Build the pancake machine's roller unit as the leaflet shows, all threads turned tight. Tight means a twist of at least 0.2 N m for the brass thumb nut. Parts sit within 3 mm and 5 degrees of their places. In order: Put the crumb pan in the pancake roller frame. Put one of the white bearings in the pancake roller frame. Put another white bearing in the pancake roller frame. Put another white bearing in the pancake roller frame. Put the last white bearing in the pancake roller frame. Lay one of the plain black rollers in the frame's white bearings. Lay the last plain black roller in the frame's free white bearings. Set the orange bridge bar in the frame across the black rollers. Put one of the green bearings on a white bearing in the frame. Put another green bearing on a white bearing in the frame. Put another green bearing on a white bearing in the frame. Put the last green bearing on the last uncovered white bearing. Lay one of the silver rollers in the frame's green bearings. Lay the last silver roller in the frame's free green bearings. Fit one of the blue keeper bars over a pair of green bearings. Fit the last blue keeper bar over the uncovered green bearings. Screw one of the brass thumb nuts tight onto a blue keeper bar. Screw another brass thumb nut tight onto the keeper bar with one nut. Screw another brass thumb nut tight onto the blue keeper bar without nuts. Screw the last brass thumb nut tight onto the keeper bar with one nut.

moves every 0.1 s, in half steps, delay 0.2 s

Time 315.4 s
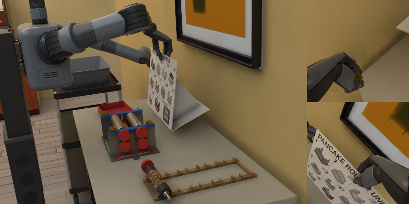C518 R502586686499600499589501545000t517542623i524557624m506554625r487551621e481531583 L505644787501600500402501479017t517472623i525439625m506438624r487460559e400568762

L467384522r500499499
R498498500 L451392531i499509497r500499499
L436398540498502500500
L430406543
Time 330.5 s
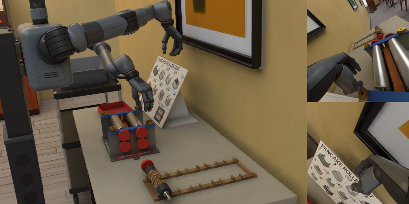C518 R511588729467593487582535545028t517525624i525569625m506569624r485569621e468539640 L477634651507600494429510570028t515473622i526428624m506428625r487460566e416571750

L503504542500486500500t499510501
R501502504 L521502537500488500500t496509501e488494510
L537500524500488500500t494505500e502492502
R504502499 L541500503500488500500t493499500e516502489
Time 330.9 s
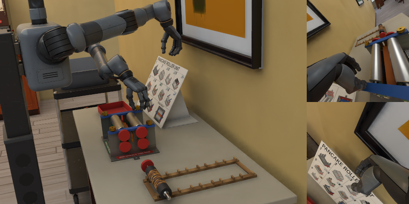C518 R511588729467594487582535545028t517525624i525569625m506569624r485569621e468540641 L473634656508599494422510562035t524480624i526428624m506428625r487460566e409574754

L536500486500488500500t495495499e523512480
R503498495 L521500470500488500500t497492499e524520473
L506498462500488498500t500491499e519524472
L486498466500488498500t504492500
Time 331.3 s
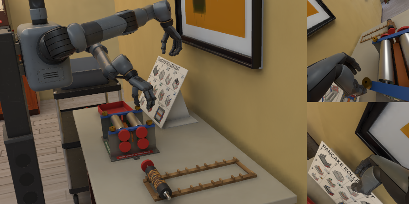C518 R511588730467593487582535545028t517525624i525569625m506569624r485569621e468540641 L480634659508600495417510555044t514489624i526428624m506428625r487460566e412574752

L469500473498488500500t507494500
L459502489498488500500t507500501
R496498499 L461502511500486500500t506505501
L475502529500486500500t503508501
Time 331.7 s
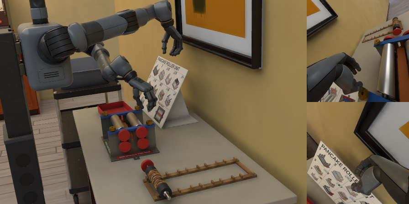C518 R512588729467593487582535545028t517525624i525569625m506569624r485569621e468539641 L480634653509599495413510548028t513473622i526428624m506428625r487460566e414579748

R497500505 L491504540500486500500t500510501
L509504541500486500500t497510501
R501502504 L529502538500486500500t494509501
L540502521502488500500t493502500
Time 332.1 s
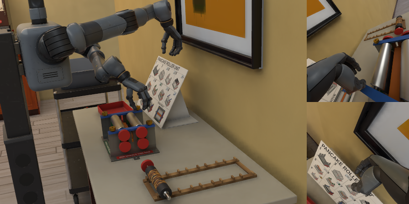C518 R511588728467594488582535545028t517525624i525569625m506569624r485569621e468539640 L474634656510599495409511539031t524476623i526428624m506428625r487460566e409581751

L540502499500488500500t493495500e524500484
L531500478500488500500t496491500
R503498493 L516498465500488500500t499489500
R501498494 L495496460500488498500t503489500
